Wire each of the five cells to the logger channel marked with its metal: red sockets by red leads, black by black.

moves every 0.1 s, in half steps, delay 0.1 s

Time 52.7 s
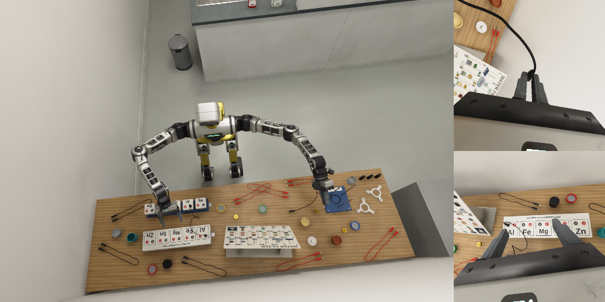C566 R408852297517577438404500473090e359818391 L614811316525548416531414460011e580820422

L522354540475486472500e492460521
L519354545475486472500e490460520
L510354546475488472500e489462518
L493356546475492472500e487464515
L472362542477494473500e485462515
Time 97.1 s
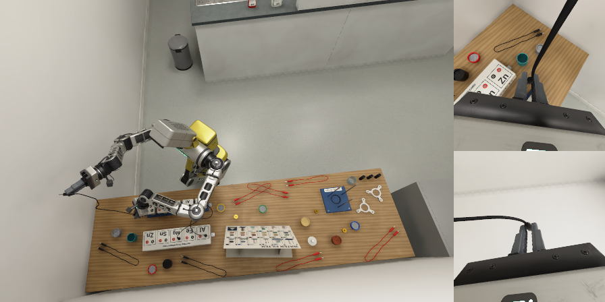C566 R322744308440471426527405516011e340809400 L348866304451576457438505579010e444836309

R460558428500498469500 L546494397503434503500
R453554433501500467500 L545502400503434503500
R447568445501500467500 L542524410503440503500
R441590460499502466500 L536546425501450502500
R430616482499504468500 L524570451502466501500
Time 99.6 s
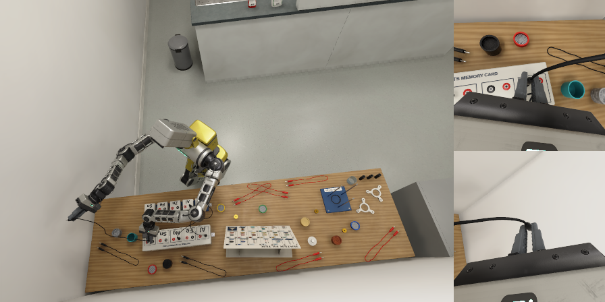C566 R292803296429504429476404518011e329836398 L361901275484577438403500525010e441851309

L500518500
L499514502
L499514502
L500512500
L500508500
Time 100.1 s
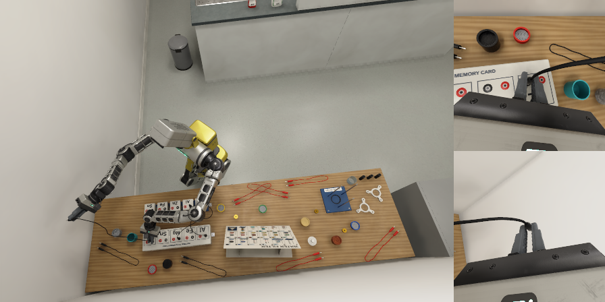C566 R292803296429504429476404518011e329836398 L361905275484577439403500525010e441853310

hold
hold
L500506500
L500510500
L499516502
L501524502
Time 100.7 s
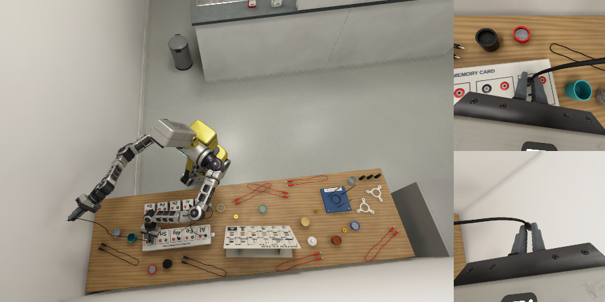C566 R292803296429504429476404518011e329836398 L361906275484577438403500525010e441854310

L501528502
L501528502
L501528502
hold
hold
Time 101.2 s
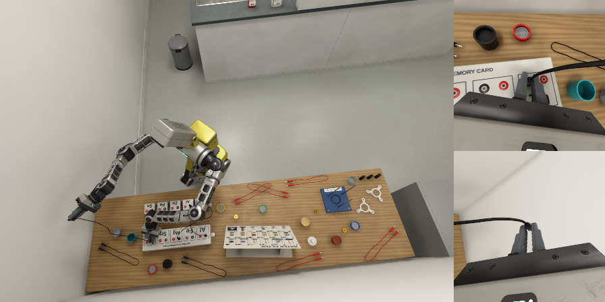C566 R292802297429504429476404518011e329836398 L361909275484576437403499525010e441855310

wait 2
L501510502
R500500500 L502502501505500497513
L502500501
R501498502
hold
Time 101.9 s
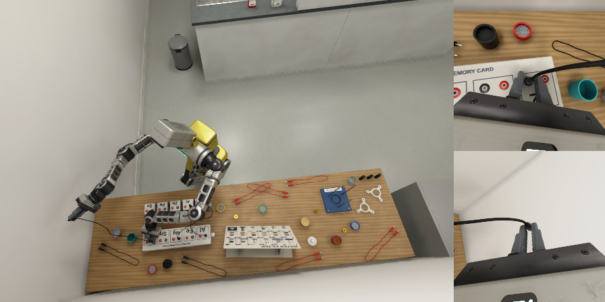C566 R292803297429504429476404518011e329836398 L361909275485578439403500525023e441854310

L499496502
L503478513
L506458524e514488494
L507436527
L507424525500500500500
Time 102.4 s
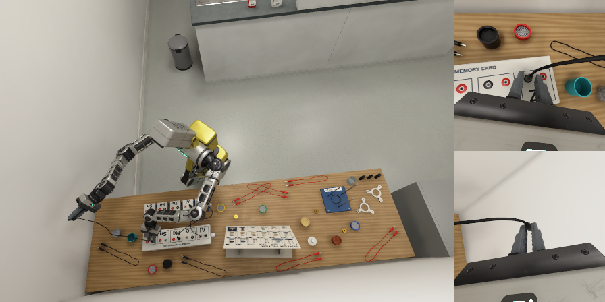C566 R292803297429504429476404518011e329836398 L362903279484578439403500525023e442852309

L506402523
R506502502498500499500 L509388519500502500500
R528512504494494492500 L520380512500504500500
R559526506491484481500 L534380505500506500500
R589540509487476471500 L547382497501510498500
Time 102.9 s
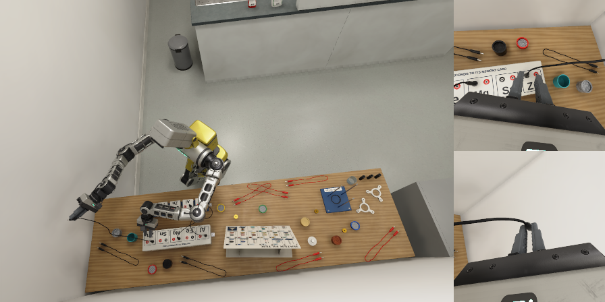C566 R296804297432505427472406519011e328840399 L365875284483578439404500527023e447837307

R611548511485472465500 L557384491501512498500
R623556514486472461500e492558512 L564386487500514500500
R624560518491472458500 L566388486500514500500
R621562520497472458500 L567390484500514500500
R621564522502474457500 L563396484500514500500
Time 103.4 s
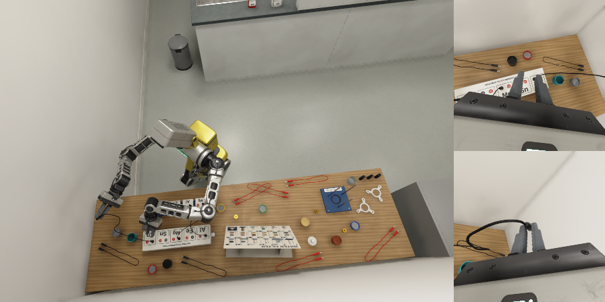C566 R326818301455515412438424518011e327855401 L381844281476578442408500538023e464825306

R620570526506478458500 L553416488500510500500
R616572531511482460500 L538440492500508500500
R614574532516484459500 L518468495
R612574536520486460500
R609578539525490463500 L500500500
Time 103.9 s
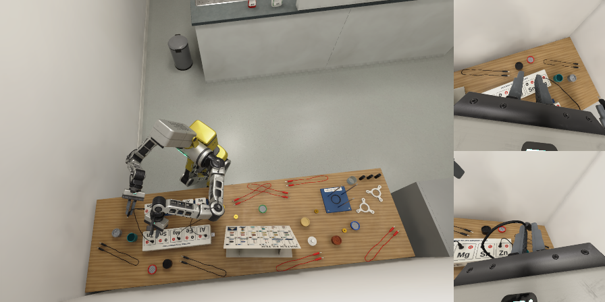C566 R357836308481535408412452500011e333868398 L392828278471578444411499545023e470821307

R606578545529492464500e538532482
R603578548530496467500e541530480
R598578551533500470500
R592578551535504472500
R583576551536506475500e542520485
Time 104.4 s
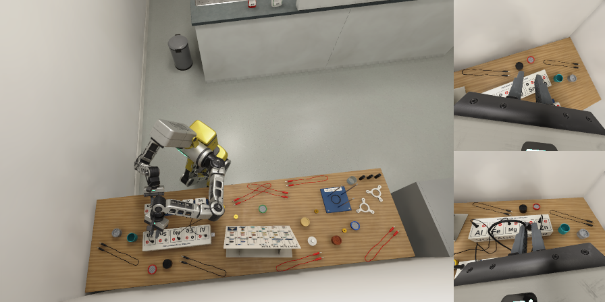C566 R384857321499561421402483488011e345876393 L392828278471578444411500545023e470821307

R570580545531506480500e511506497
R554586536525504486500e486496506
R533590524517502490500e476506518
R517588513e484526529
R505580505503500497500
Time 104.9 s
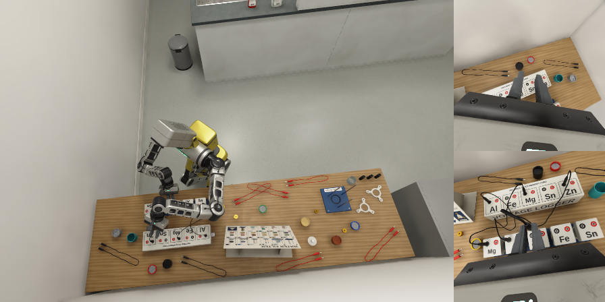C566 R399879330505577436400499491011e344879396 L392828278471578444411500545023e470821307

R502566501
R500538500
hold
hold
hold
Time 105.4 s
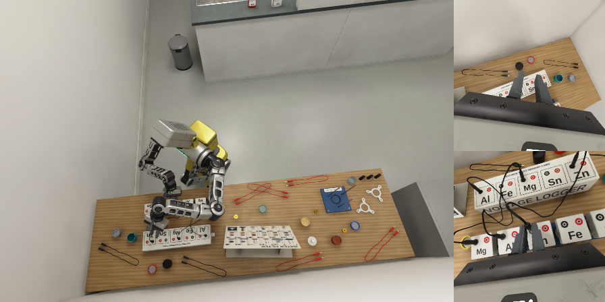C566 R399891330506577436400500491011e343884400 L392828278471578444411500545023e470821307

hold
hold
hold
R501512498
R501524498499500502500
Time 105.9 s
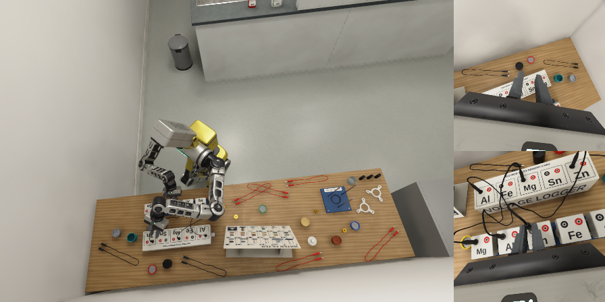C566 R399891330506577436400500490011e344885400 L392828278471578444411500545023e470821307

R500526500
R500520500
R500518500
R498516499
R500514500
